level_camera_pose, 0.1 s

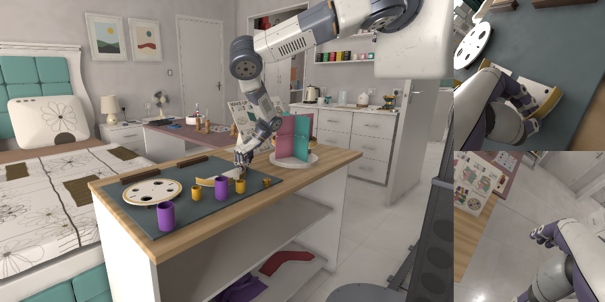R 729 -140 1246, 0 100 0, -51 0 86, 96, tips 15 -12 123, 21 106 124, 4 106 125, -13 107 122, -28 104 102. L 61 375 990, 0 100 0, 99 0 16, 0, tips 16 -38 124, 23 -52 124, 7 -51 125, -10 -40 63, -21 -40 56. Base. Camera 403, -1 29 96, 100 3 0
R682465562500600500449500586096t500500500i500500500m500500500r500500500l500500500 L515594498500600500599500516000t500500500i500500500m500500500r500500500l500500500 B500500500

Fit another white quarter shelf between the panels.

R682465561 L515592498500600500599500516000t501484494i499506498m499509495r500500498l500500499
